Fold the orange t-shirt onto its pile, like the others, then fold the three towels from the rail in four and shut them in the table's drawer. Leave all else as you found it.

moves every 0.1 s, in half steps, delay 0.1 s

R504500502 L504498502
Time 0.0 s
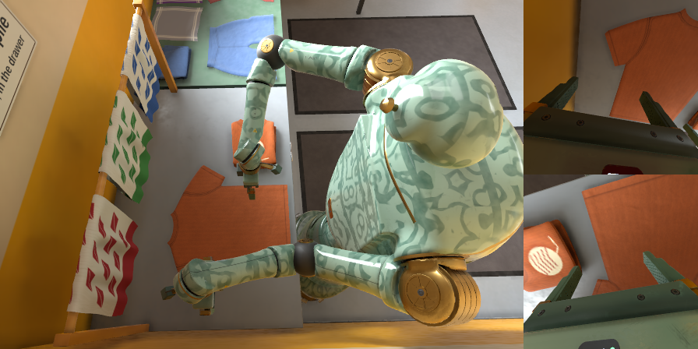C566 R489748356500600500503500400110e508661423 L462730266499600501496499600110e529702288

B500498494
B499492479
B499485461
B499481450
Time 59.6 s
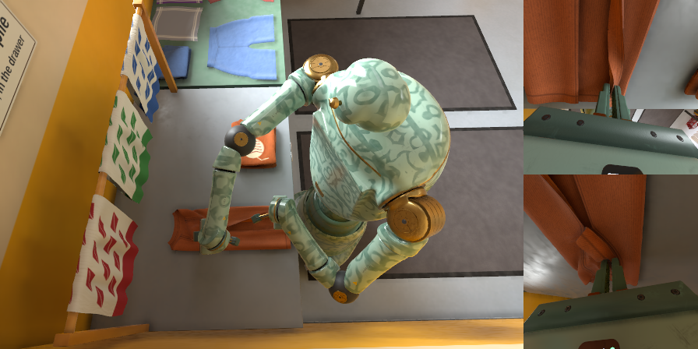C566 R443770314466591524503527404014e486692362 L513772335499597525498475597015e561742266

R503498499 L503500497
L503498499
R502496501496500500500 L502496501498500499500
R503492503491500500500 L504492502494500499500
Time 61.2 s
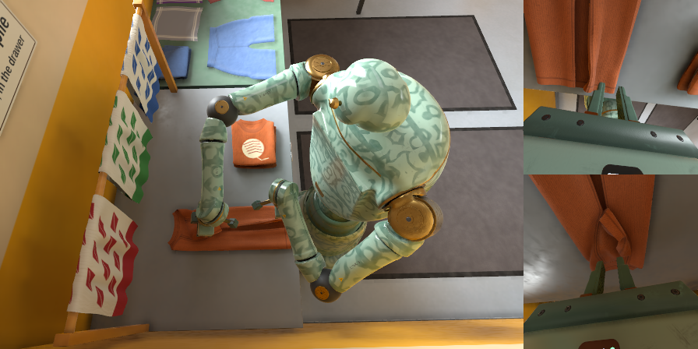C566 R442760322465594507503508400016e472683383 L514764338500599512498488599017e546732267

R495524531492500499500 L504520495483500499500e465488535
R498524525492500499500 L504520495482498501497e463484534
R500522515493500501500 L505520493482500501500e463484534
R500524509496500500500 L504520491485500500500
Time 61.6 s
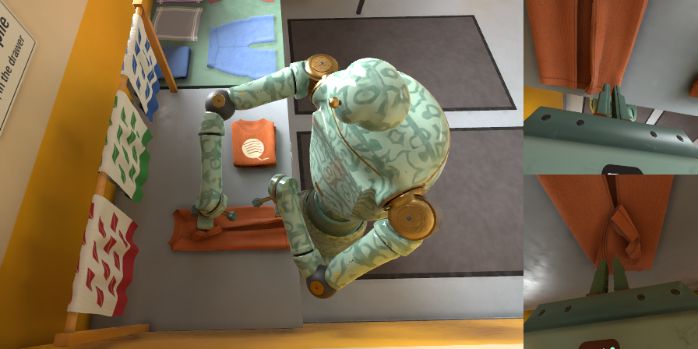C566 R441765328466594501503502400010e470686392 L514768337500600499497501600006e543730270

R501528503497500501500 L505522493491500500500
R501528498498500499503 L505526493
R503528497 L505526493
R503526497500500500497 L505524493
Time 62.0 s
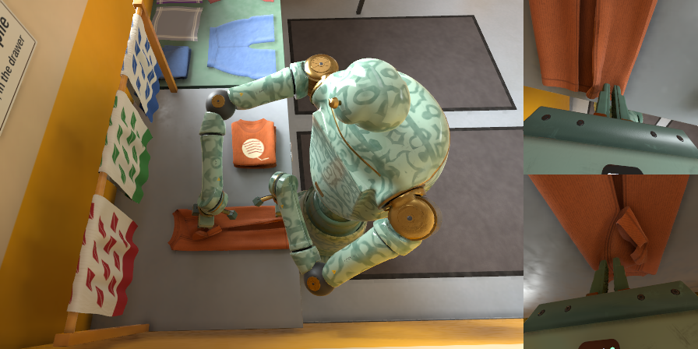C566 R441770328466594499503500400013e470690392 L514772336500600495497505600006e544732271

R502520496 L504518495
R502512495499500502497 L505512493
R503504488 L504506491
R504502480497500501508 L503502488
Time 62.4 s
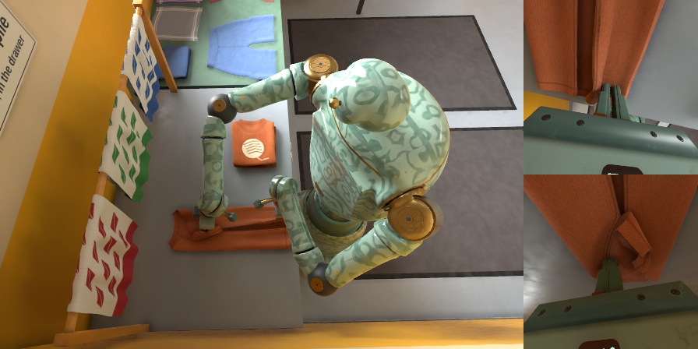C566 R441774328466594499503500400000e471692391 L515775335500600495497505600006e546734270

R505500474 L503502484e492500514
R505502469497500501500 L503502484
R504502465 L503504484
R505502463497500501500 L504504482
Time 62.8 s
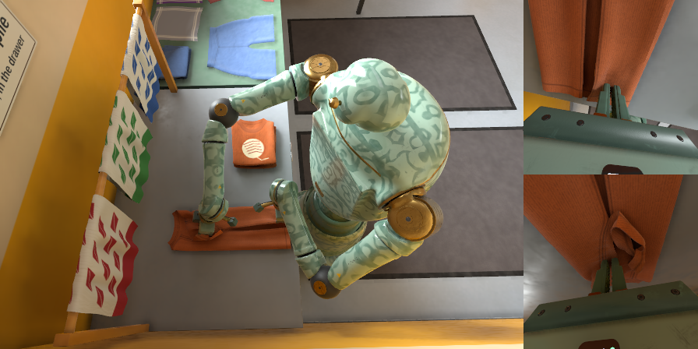C566 R441774322465594498503498400006e473693385 L515775333500600495497505600006e548734268

R504500465 L504502482
R504500465497500503500 L503502484
R504500465497500503500 L503502484498500499500
R503500464497500503500 L504502482
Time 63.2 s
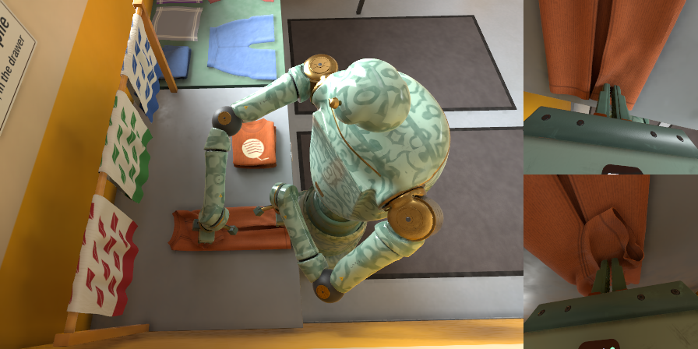C566 R441774313464593496503496400006e475695379 L515775329501600495497505600006e549734266

R503500464496500505500 L504502482496500500500
R503502462494500504500 L504502482
R503502464494500504500 L503502484497500501500
R503500469496500505500 L503502484497500501500
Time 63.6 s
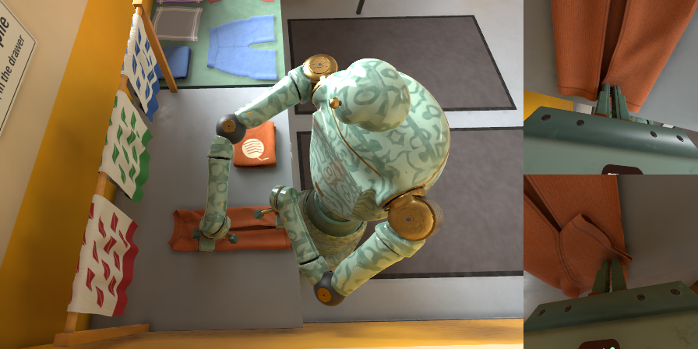C566 R441774307462592493503493400006e479697373 L515775326501600493497507600006e550733264

R503500473496500505500 L505504485496500500500
R503500477495500502500 L503502488
R503494484495500502500 L500496489496500500500
R506486487493500501500 L498488490
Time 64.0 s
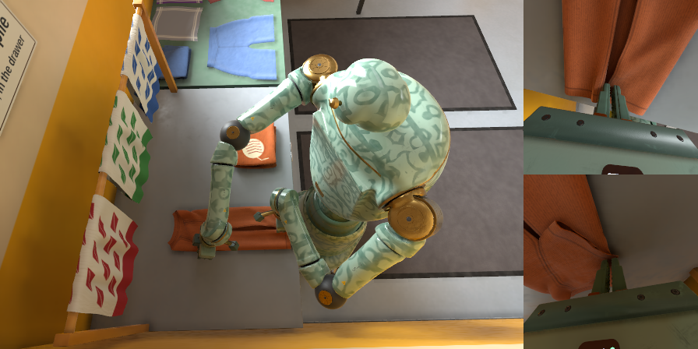C566 R441774301460591490503490401006e481697370 L515775323500600490497510599006e549731262

R509476489494500499500 L495480491498500499500e462478516
R510466491494500499500 L492470492498500499500e458472516
R510458493494500499500 L490464493496500500500
R511458496496500500500 L489464495
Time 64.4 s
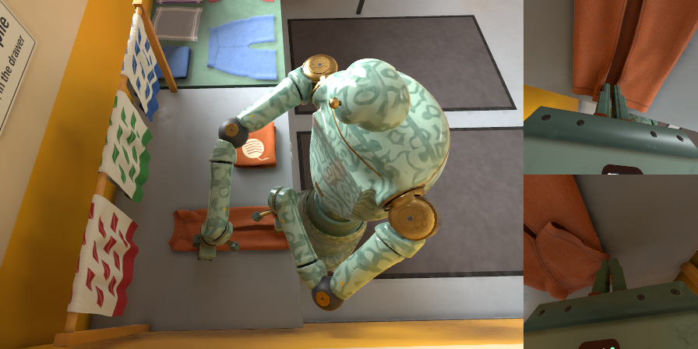C566 R442768299460590485503485401006e478693373 L513769322501599488497512599006e544726261

R508474497 L495478498
hold
R503500499500500500500 L503502497
hold
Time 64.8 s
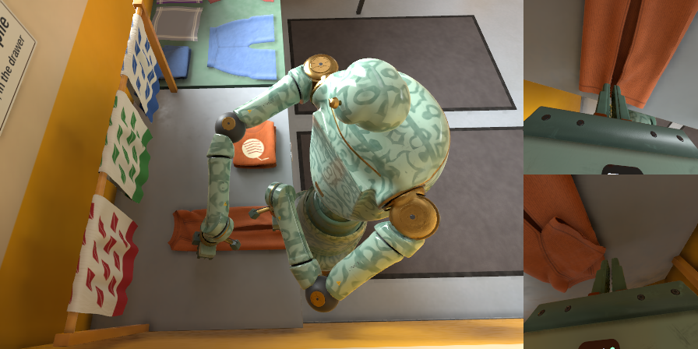C566 R443763299460590484503483401006e478691373 L512765321501599487497513599006e542722260

hold
B500500499
R503502497 B503501492
B507502479
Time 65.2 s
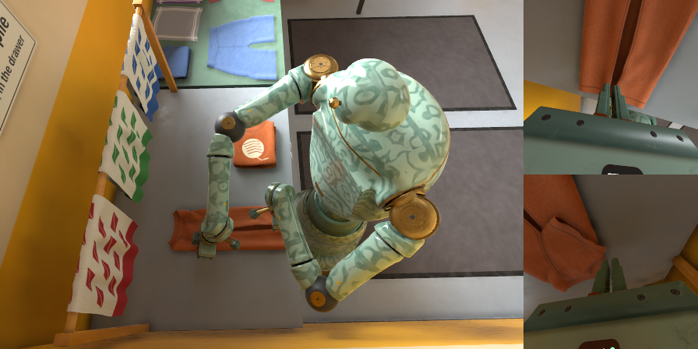C566 R443763300459590484502483401006e477691374 L511765322500599487498513599006e541722260

B512503464
B516504453
B519505446
B520506444
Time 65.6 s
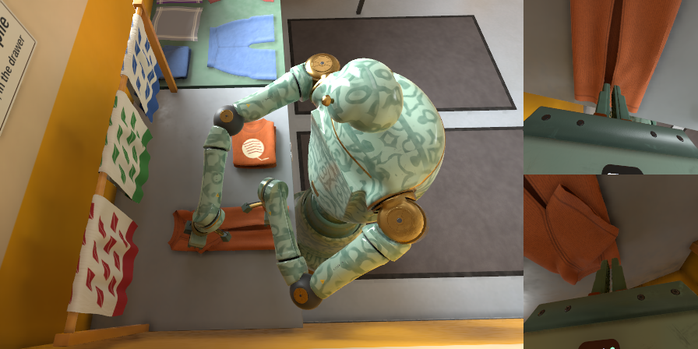C566 R430763315458590489489483402006e474691384 L501765328499599487511513598006e522722263

B518505447
B516504455
B512503467
B506503482
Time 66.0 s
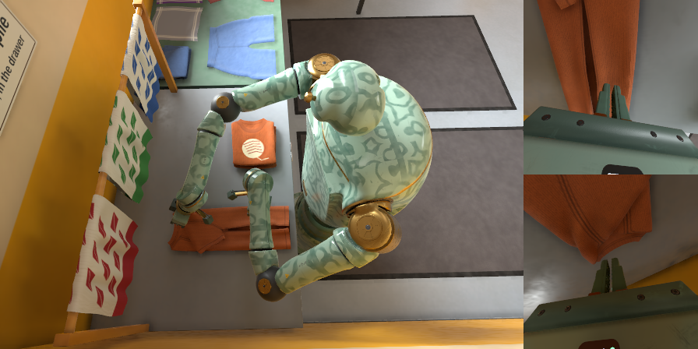C566 R418764329457590496476484404006e472690397 L490766333498599488524512596006e502721270

hold
hold
R508500497
hold
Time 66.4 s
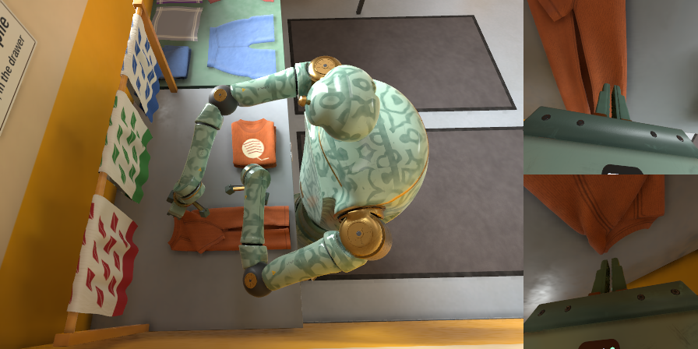C566 R419763334457590496475483405006e471689401 L491765336497599487526513596006e500721272

hold
hold
R509498500
hold
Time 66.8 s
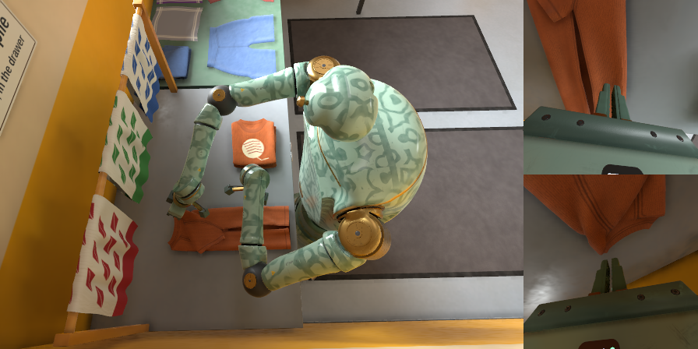C566 R418763334457590496474483405006e471689401 L490765336497599487526513596006e500721272

hold
hold
R508496506498504499500 L493498495500502500500
R507494510495508498500 L480496491500504500500
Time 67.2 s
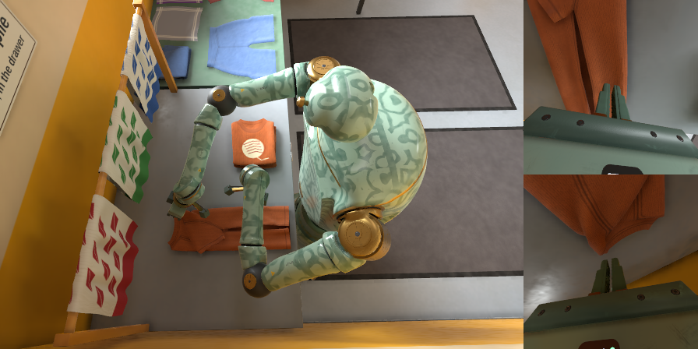C566 R419763334457590496474483405006e471689401 L490765336497599487526513596006e500721272

R506494511493510495500 L472494490500504500500
R508494512493510495500 L470492489500504500500e500492491
R508492512492510494500 L468492488502504501500e500492491
R507492514492512494500 L466492487502506501500e502502495
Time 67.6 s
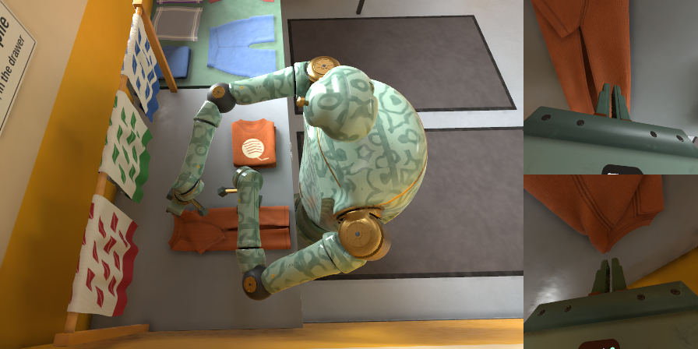C566 R419761336459591494467479408006e471689405 L483764333497599487529513595006e499718269

R507494514492514494500 L464494487500506500500e505510498
R506492511491514496500 L461492485500506500500
R507492514490514493500 L459492484502506501500
R507494514490516493500 L459492484501508503500
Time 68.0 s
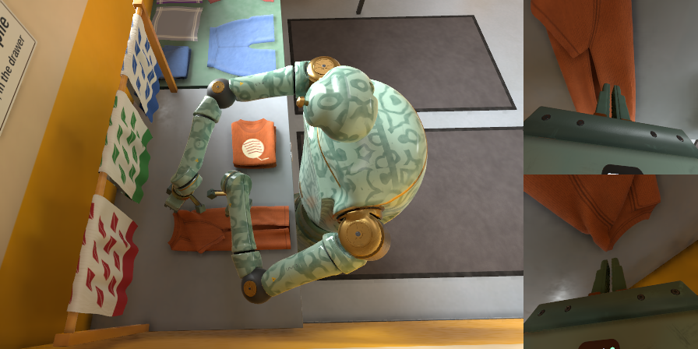C566 R419760339462592492456475414006e470689409 L474763330497599488533512593006e500718268

R507494514488516493500 L459492484499508502500
R508494512488516493500 L459492484500508500500
R508494512488518493500 L459492484502508501500e503514514
R508494512488518493500 L457492483502508501500e503516519
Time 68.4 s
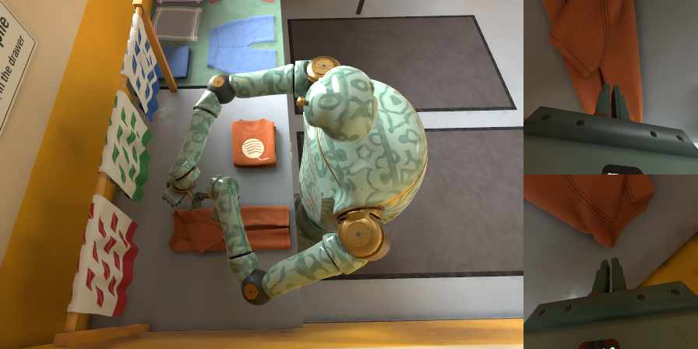C566 R420758341467593487443469424006e470690414 L463761326496599490540511591006e500718268

R506494511489518491500 L458494482502508501500e499512522
R507496510489518491500 L458494482502508501500e497508521
R508496508486520492500 L460494482501508503500e496508524
R506496507486520492500 L460494482501508503500e495508526
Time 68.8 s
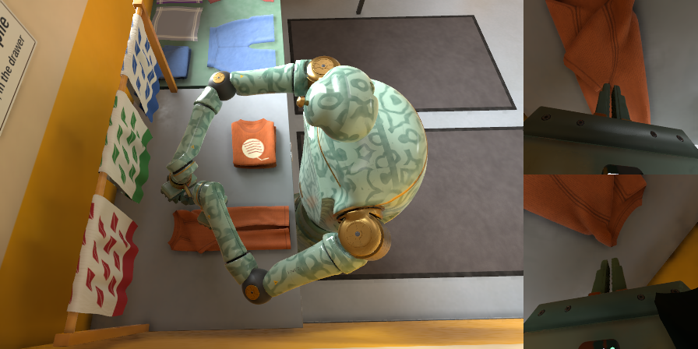C566 R421757343470594484433467434006e471691418 L454760322496600491545510589006e500719269

R506498507486520492500 L462496481504512502500
R504498506486520492500 L462498481505516502500
R505498504487520490500 L462498481507518505500
R505500502487520490505 L465498480508518506500
